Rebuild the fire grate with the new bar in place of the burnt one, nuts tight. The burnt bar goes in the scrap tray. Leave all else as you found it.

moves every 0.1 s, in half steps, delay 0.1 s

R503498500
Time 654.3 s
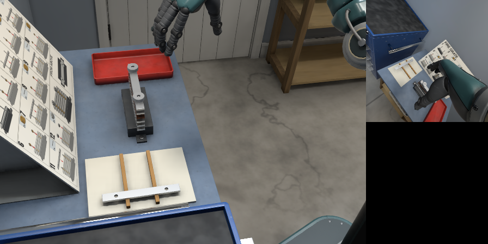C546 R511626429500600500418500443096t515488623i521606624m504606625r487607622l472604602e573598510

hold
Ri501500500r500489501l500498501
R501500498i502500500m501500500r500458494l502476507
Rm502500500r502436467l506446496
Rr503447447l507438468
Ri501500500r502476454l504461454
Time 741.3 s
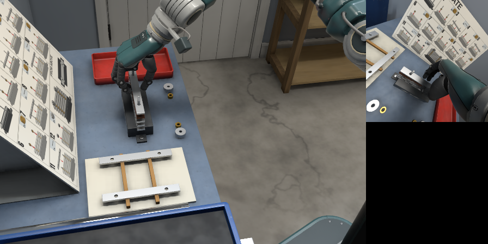C546 R480675448500600499402500478024t515527624i523566625m506567625r490541566l479539560e563619512

R504502498
hold
R503498500t500505500i500496500m500496500
hold
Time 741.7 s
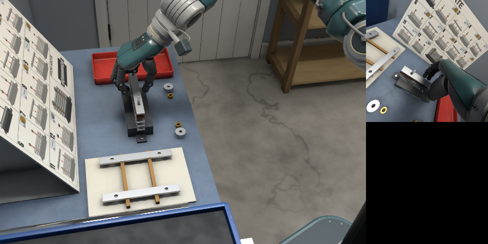C546 R481675447500600499402500478025t515527624i524567625m506567625r490540566l478539560e563619512

Rt500505500m500495500
Rt500504500i500496500m500495500
Rt500504500i500496500m500496500
Rt500499500i500496500m500498500
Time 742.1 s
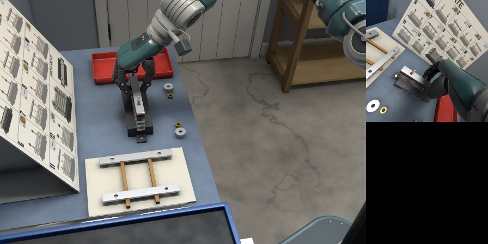C546 R481675448500600499402500478016t515531625i524562625m506562625r490540566l478539560e563619512

Rt500503499i500499500
Rt501510497i499497499m500496498r500500498l501500498
Rt501517495i499494498m499493497r500500497l501500497
Rt501517494i499493497m499492496
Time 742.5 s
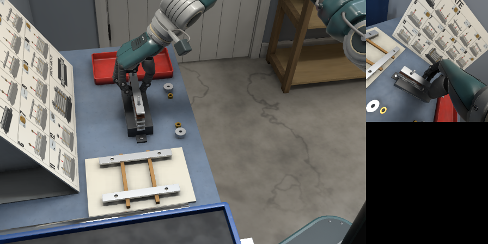C546 R481675448500600499402500478014t516533624i524562625m506561625r490540565l479539558e563619512

Rt501517494i499492497r500500497l501500497
Rt501516495m500491497r500500497
Rl501500497
R503498500r500500497
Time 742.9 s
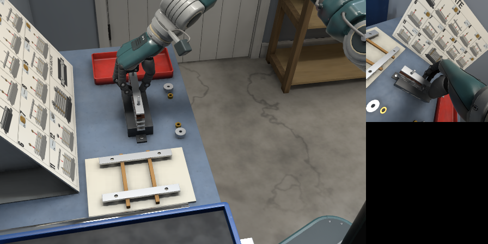C546 R481676448500600499402500478013t515533624i524561625m506561625r491540561l480539555e563619512

hold
R504498501r499500497l500500498
hold
hold
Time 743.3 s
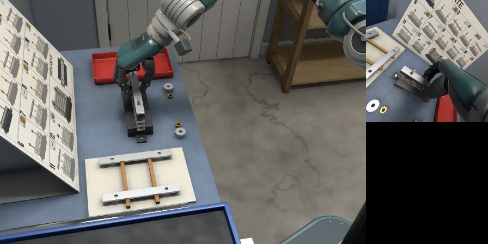C546 R481675448500600499402500478013t515533624i524561625m507561626r490540558l479539553e563619513

Rr500501499l500501499
hold
R503494500
R504476498m499491496r500501499l500501499
R504456498
R503442500
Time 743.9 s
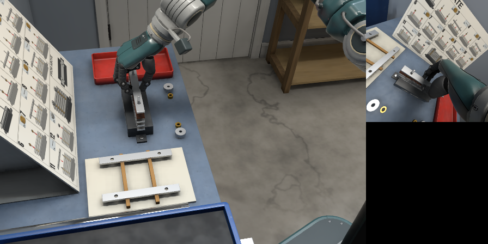C546 R481673448500600499402500478013t515533624i524561625m506561626r490541557l479541551e563618513

R504438495500498500500r499501499l500501500
R503452472498484499500
R504472448498466499500
R505488434500450500500
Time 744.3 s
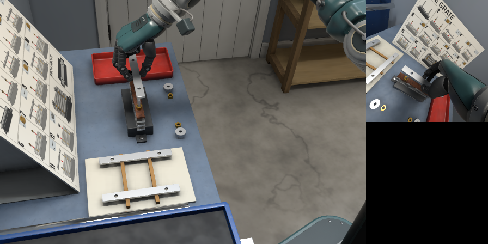C546 R481662444500600499404500471013t515533624i524561625m506561625r490542556l478542551e561622512

R506494429499438502500
R508498430499432502500
R508500436499432502500
R509498439500432500500
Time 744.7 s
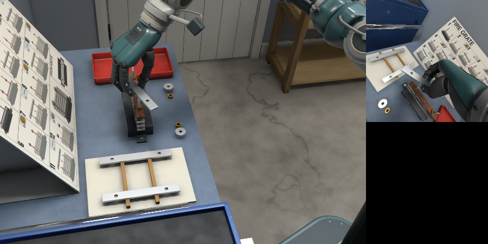C546 R482661430500600499426499433013t515533624i524561625m506561625r490542556l478542551e551633507

R507498440500432500500
R506500439500432500500
R507502438499432502500
R510508434499430502500
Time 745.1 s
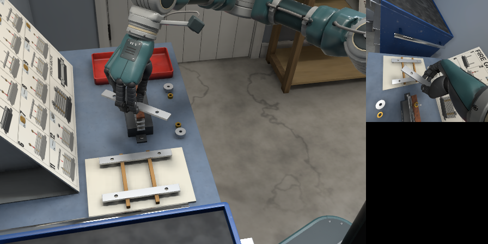C546 R483662418500600499467499406013t515533624i524561625m506561625r490542556l478542551e539647494

R510522434500432500500
R508548436502442501500
R507574440502456501500e477532447
R506592459500472500500
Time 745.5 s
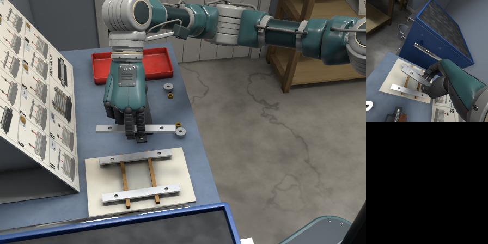C546 R484669404500600499511499401013t515533624i524561625m506561625r490542556l478542551e531655479

R506596479499486502500
R505582494
R504558498
R503532500
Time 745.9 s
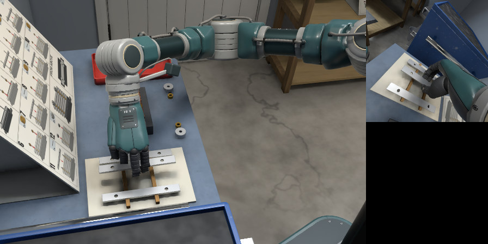C546 R485687400499600499521499402013t515533624i524561625m506561625r490542556l478542551e533661478

R503516500
R503506500
R503504500t501512496i499494498m500493497r500501500
Rt500504499i500498499m500498499
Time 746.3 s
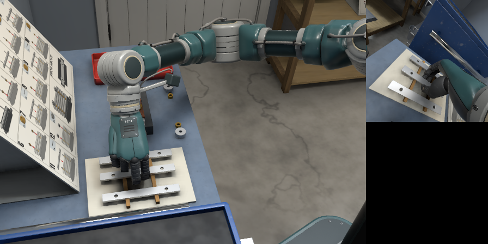C546 R485691400499600499521499402013t515533624i524561625m506561625r490542556l478542551e533662479

Rt500499500i500501500m500501500r500499500
Rt500499500i500502500r500499500
Rt500499500i500502500m500502500
Rt500498500i500503500m500502500
